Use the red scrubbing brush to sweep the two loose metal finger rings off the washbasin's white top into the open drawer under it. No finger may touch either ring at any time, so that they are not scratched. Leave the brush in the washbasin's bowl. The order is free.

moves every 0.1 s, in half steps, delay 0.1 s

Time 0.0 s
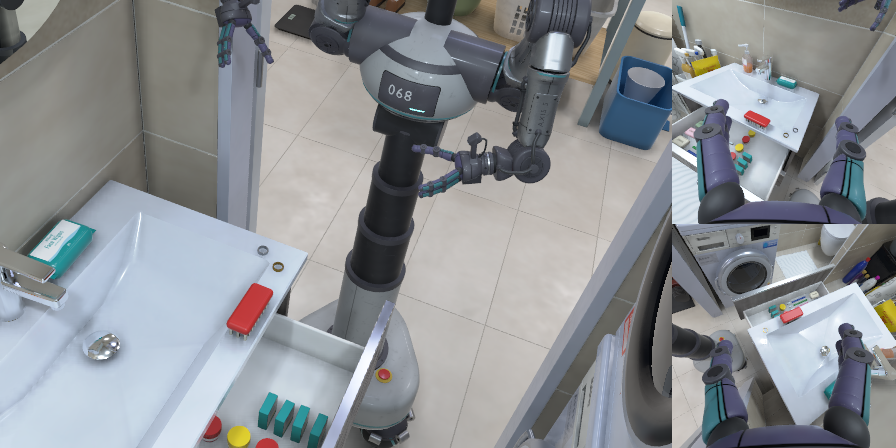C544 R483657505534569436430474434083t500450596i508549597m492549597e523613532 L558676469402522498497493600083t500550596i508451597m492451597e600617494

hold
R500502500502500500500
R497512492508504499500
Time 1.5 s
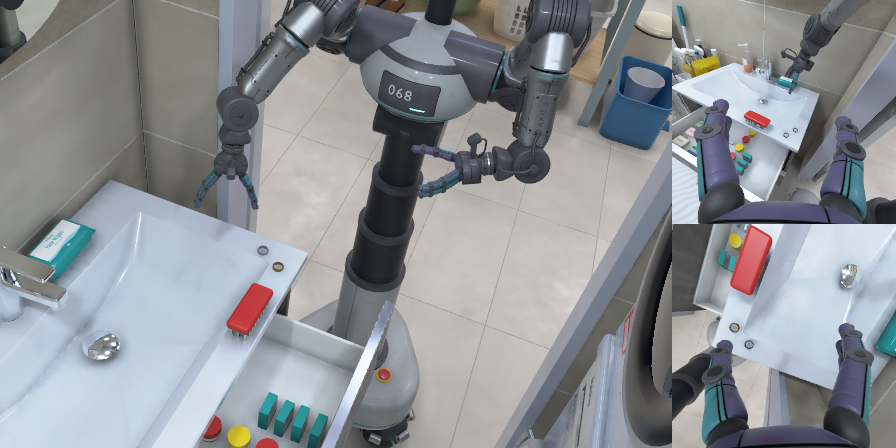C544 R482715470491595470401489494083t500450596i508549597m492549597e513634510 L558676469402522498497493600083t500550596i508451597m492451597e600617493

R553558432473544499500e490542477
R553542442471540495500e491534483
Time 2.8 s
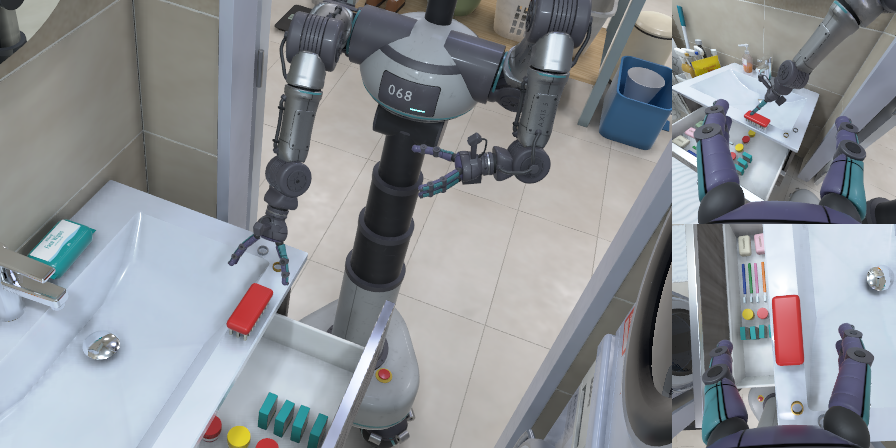C544 R495731452481585450407500537083t500451596i508548597m492548597e509650503 L558676469402522498497493600083t500550596i508451597m492451597e600617493

R494550491t500511500i500490500m500490500
R499530496t500511502i500492502m500492502
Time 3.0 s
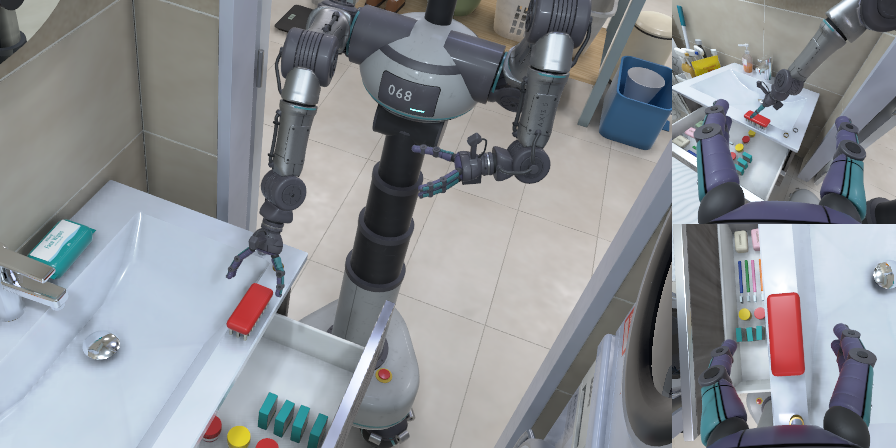C544 R494737450481585451407500537074t500457596i508542597m492542597e509655502 L558676469402522498497493600083t500550596i508451597m492451597e600617493

Rt500497500i500501500m500501500
Rt500497499i500499499m500499499
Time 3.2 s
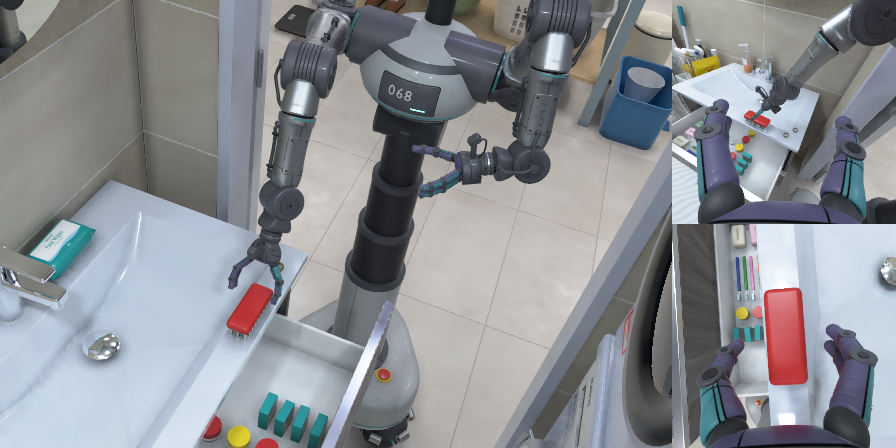C544 R494739450481585451407500537063t500463597i508538598m492538598e509656502 L558676469402522498497493600083t500550596i508451597m492451597e600617493

Rt500499499
Rt500503499i500498499m500498499
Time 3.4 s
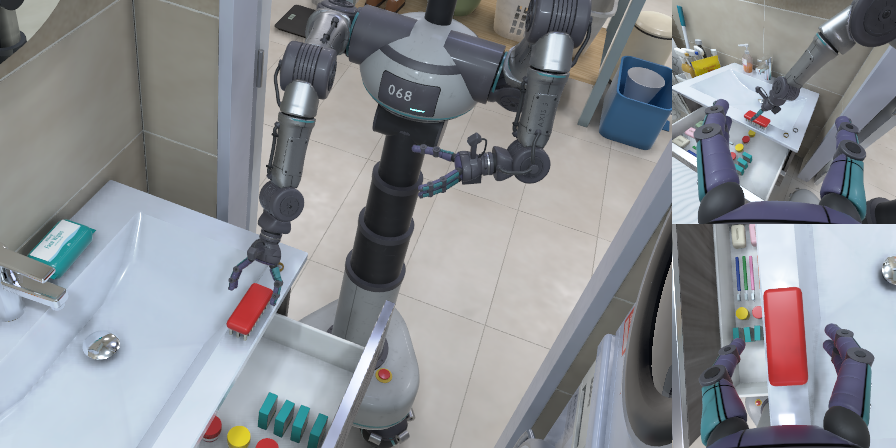C544 R494739450481585451407500537068t500459597i508538597m492538597e509656502 L558676469402522498497493600083t500550596i508451597m492451597e600617493

Rt500512501i500492501m500492501
R498508498t500501500i500499500m500499500
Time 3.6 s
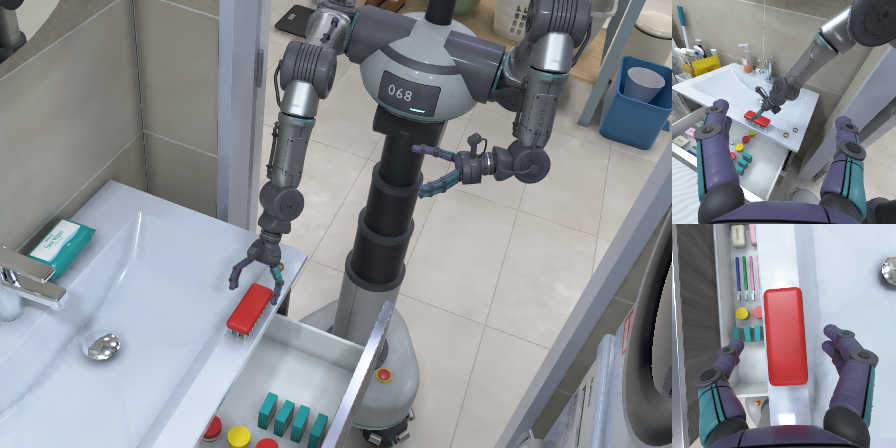C544 R494739450481585451407500537064t500462596i508537597m492537597e509656502 L558676469402522498497493600083t500550596i508451597m492451597e600617493

R497526494t500502500i500499500m500499500
R499536494t500509500i500491500m500491500
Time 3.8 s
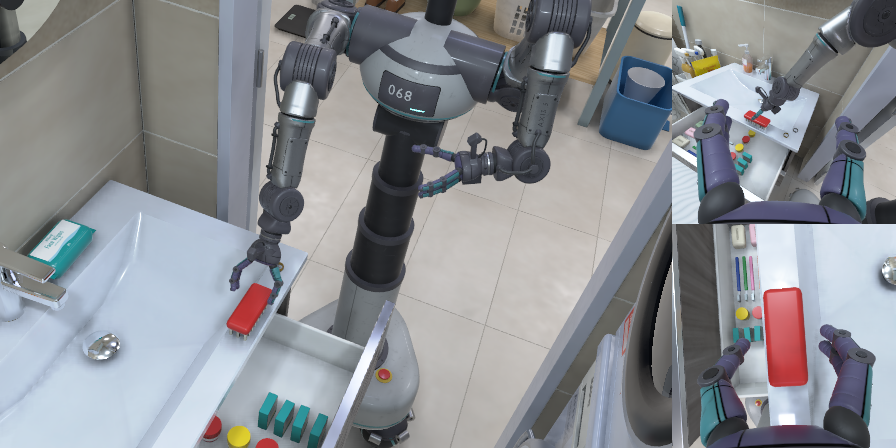C544 R494741450481585451407500537057t500465597i508534597m492534597e509659501 L558676469402522498497493600083t500550596i508451597m492451597e600617493

R499538494t500498500i500499500m500499500
R499528496t500500499
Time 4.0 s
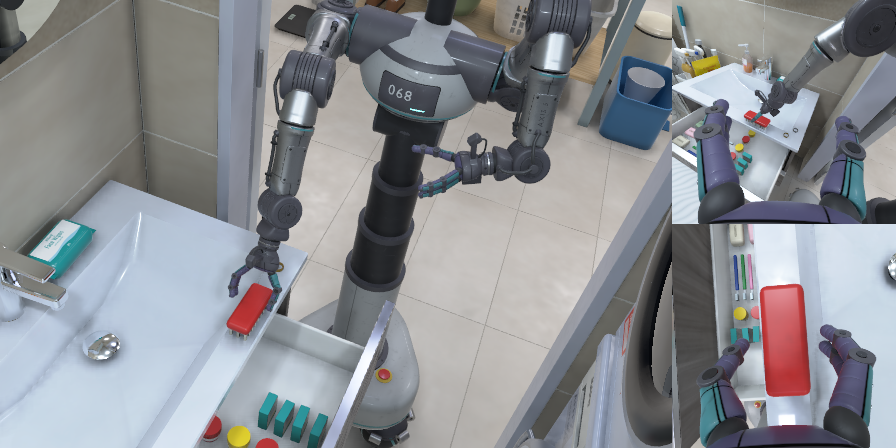C544 R494745449481585451407500537052t500469597i508531597m492531597e509664501 L558676469402522498497493600083t500550596i508451597m492451597e600617493

R500512498
hold
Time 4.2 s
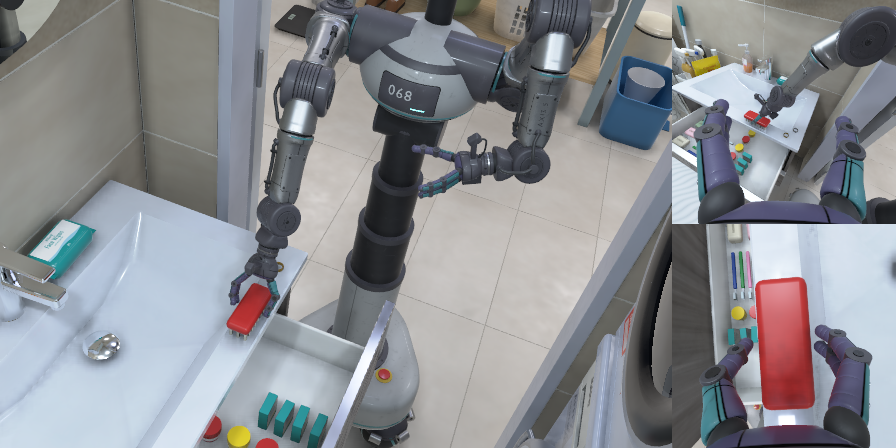C544 R494748449481585451407500537055t500466597i508532597m492532597e509666501 L558676469402522498497493600083t500550596i508451597m492451597e600617493

hold
Rt500503500i500497500m500497500
R500500500t500506500i500494499m500494499
R500502500t500509500i500490499m500490499
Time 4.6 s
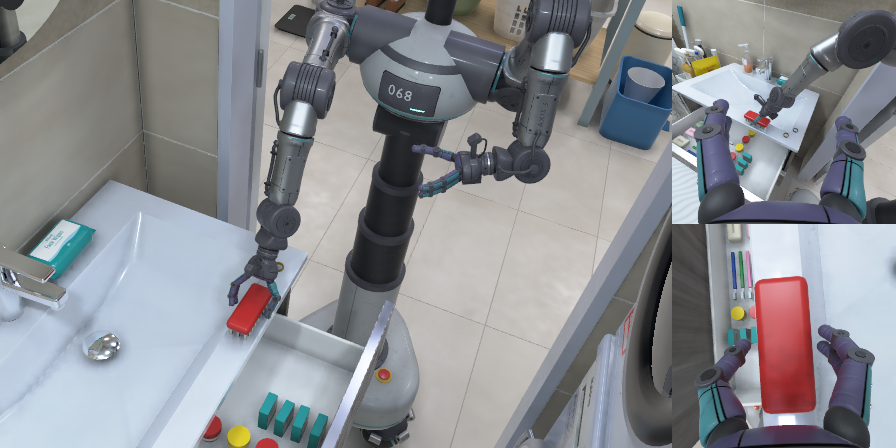C544 R494748448481585451407500537054t500467596i508532597m492532597e510666501 L558676469402522498497493600083t500550596i508451597m492451597e600617493

Rt500502500i500499500m500499500
Rt500511499i500492500m500492500
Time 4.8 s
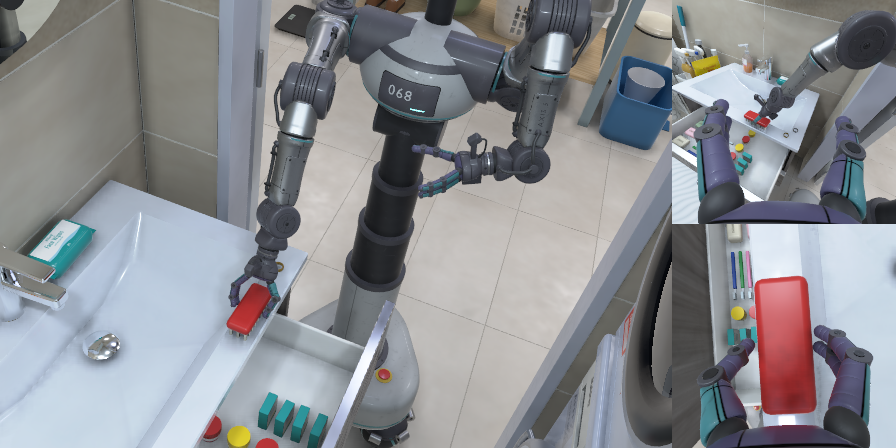C544 R494748448481585451407500537044t500472596i508527596m492527596e510666501 L558676469402522498497493600083t500550596i508451597m492451597e600617493

Rt500527491i500480495m500480495
Rt500539479i500467488m500467488
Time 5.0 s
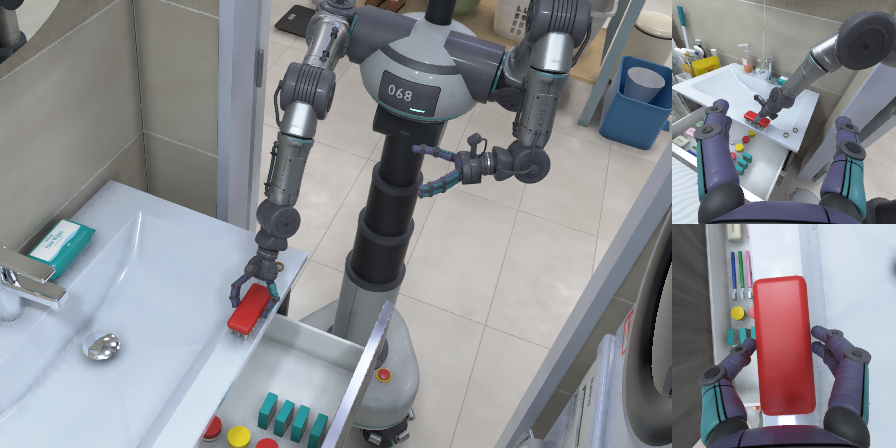C544 R494748448481585451407500537042t500474596i508526597m492526597e510666501 L558676469402522498497493600083t500550596i508451597m492451597e600617493

Rt500538477i500467486m500467486
Rt500539475i500465484m500465484
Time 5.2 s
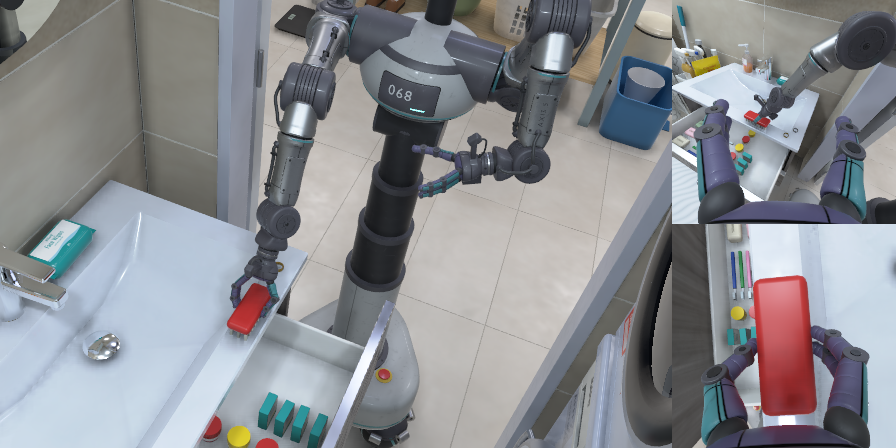C544 R494748448481585451407500537039t500475596i508525597m492526597e510666501 L558676469402522498497493600083t500550596i508451597m492451597e600617493

Rt500537477i500465485m500465485
Rt500536479i500466486m500466486
Rt500535480i500467487m500467487
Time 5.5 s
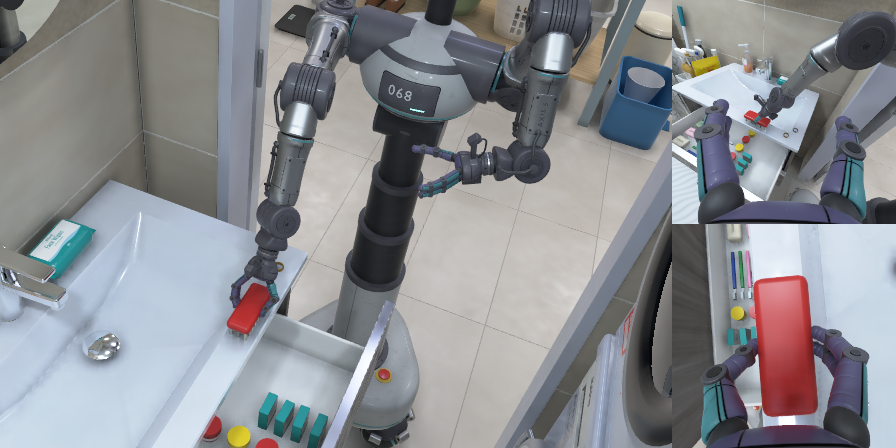C544 R494748448481585451407500537038t500476595i508526596m492526596e510666501 L558676469402522498497493600083t500550596i508451597m492451597e600617493

Rt500535481
R499484504t500534482i500468488m500468488
R498462511
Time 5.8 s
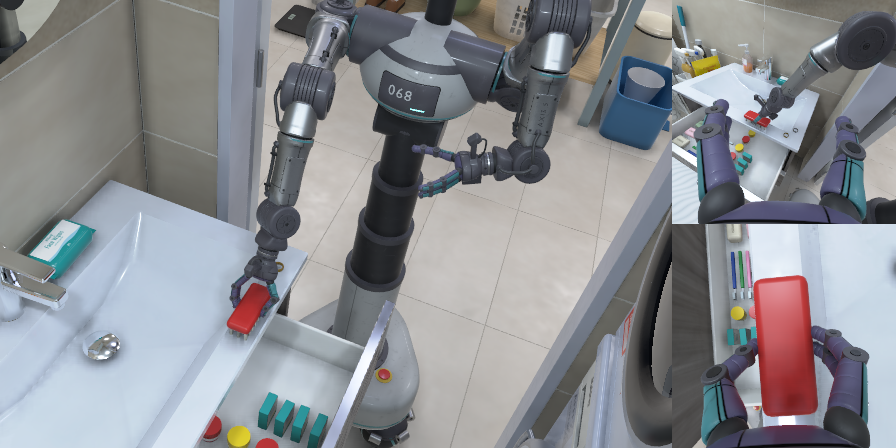C544 R493747449481585451407500537039t500476595i508526596m492526596e509665501 L558676469402522498497493600083t500550596i508451597m492451597e600617493

R493452532
R486454559500502502500
